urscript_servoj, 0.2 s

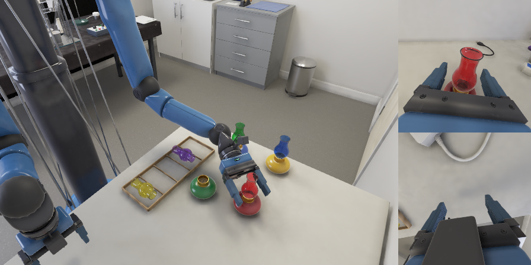R joints 7 -1 114 0 -113 -7, 415 -259 54, 0 0 -100, 0 -100 0, 94. L joints 6 10 74 73 -34 101, 678 163 71, 86 -44 -25, -46 -89 0, 79. Torso joints 686. Base. Camera 839 -258 654, -50 59 -64, 76 65 0
servoj([0.1301, -0.0172, 1.9918, 0.0012, -1.9737, -0.1275]) # right
rq_move(0) # right
servoj([0.1120, 0.1665, 1.3002, 1.2677, -0.5964, 1.7659]) # left
rq_move(41) # left
set_torso([0.686])
set_base([0.000, 0.000, 0.0000])

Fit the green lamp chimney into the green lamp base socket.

servoj([0.1305, -0.0184, 1.9935, 0.0014, -1.9737, -0.1279]) # right
servoj([0.1193, 0.1370, 1.4361, 1.1324, -0.6417, 1.9312]) # left
set_base([0.000, 0.000, -0.0002])
